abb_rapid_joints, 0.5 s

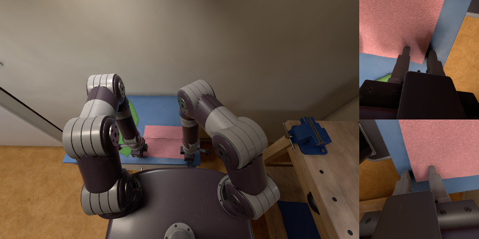R joints -33 41 41 107 1 -9 -55, 278 -50 815, 0 0 -100, 100 -5 0, 33. L joints 6 38 45 109 -1 -13 -98, 297 213 815, 1 0 -100, -100 5 -2, 33. Torso joints 779. Base. Head 0 58. Camera 9 1 1641, 53 0 -85, 0 -100 0
T_ROB_R: MoveAbsJ [-32.6,40.6,41.2,107.0,0.6,-8.8,-55.0], vmax, fine, tool0;
T_ROB_R: g_MoveTo 33.5;
T_ROB_L: MoveAbsJ [5.9,38.5,45.3,108.8,-0.5,-13.4,-98.2], vmax, fine, tool0;
T_ROB_L: g_MoveTo 33.0;
Set_torso [779.3];
Set_base [0.0,0.0,0.0];
Set_head [0.0,58.0];

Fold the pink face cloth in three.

T_ROB_R: MoveAbsJ [-31.5,41.3,40.5,105.8,-0.9,-7.2,-54.6], vmax, fine, tool0;
T_ROB_R: g_MoveTo 11.3;
T_ROB_L: MoveAbsJ [5.6,39.2,44.4,107.6,-0.6,-11.5,-97.9], vmax, fine, tool0;
T_ROB_L: g_MoveTo 10.8;
Set_torso [778.1];
Set_base [0.1,0.0,0.0];
